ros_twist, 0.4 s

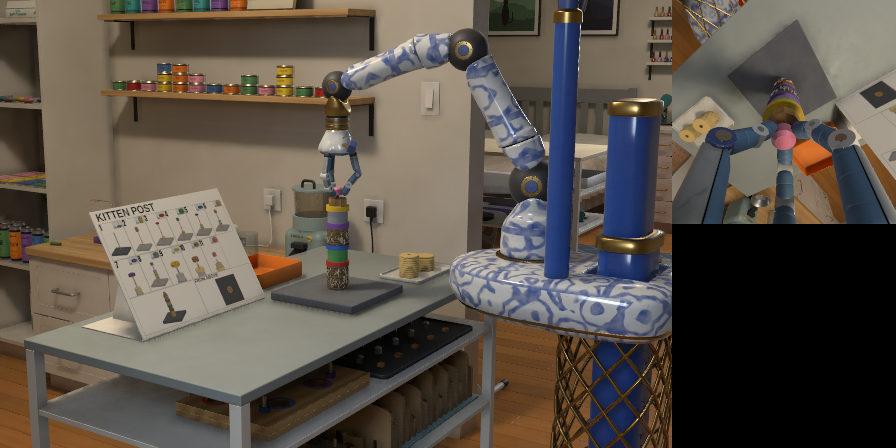R 515 125 271, 0 0 -100, 89 45 0, 17, tips 0 -17 145, 13 9 145, -14 9 146. Base. Camera -749 2000 620, 55 -81 -19, -83 -56 0

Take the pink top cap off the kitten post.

twist: {linear: {x: -0.027, y: 0.012, z: 0.060}, angular: {x: 0.00, y: 0.00, z: -0.11}}
gripper: {position: 0.025}
thumb: {thumb_x: 0.000, thumb_y: -0.001, thumb_z: 0.003}
index: {index_x: 0.000, index_y: 0.000, index_z: 0.000}
middle: {middle_x: 0.000, middle_y: 0.000, middle_z: 0.000}
cmd_vel: {linear: {x: 0.000, y: 0.000}, angular: {z: 0.000}}
